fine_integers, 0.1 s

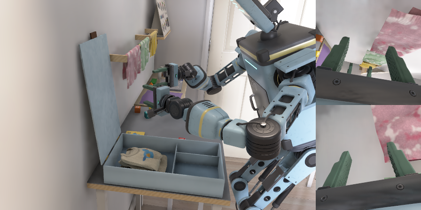R 576 -83 256, 82 57 -4, 6 -1 100, 59. L 612 123 248, 64 -76 -5, 6 -1 100, 61. Base. Camera 573 1206 648, -1 -92 -38, -100 0 4
57629,-8251,25624,9265,16729,16400,5948,61170,12266,24766,15311,5955,5065,6097,0,0,0

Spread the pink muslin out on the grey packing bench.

58218,-8435,25982,7760,15695,16481,5948,61790,12191,25068,14585,4866,6051,6097,-6,15,0
